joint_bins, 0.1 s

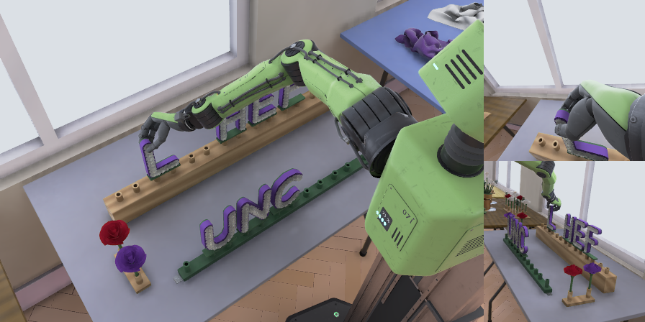R joints -28 69 80 -20 146, 439 -628 1027, 69 16 -70, 23 -97 0, 24, tips 16 25 124, 21 64 126, 4 65 125, -13 61 122. Torso joints 882. Base. Camera 526 276 2055, -24 -57 -79, -92 38 1

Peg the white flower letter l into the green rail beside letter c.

128 128 128 128 128 24 128 128 128 128 128 128 128 128 128 128 128 128 128 128 128 128
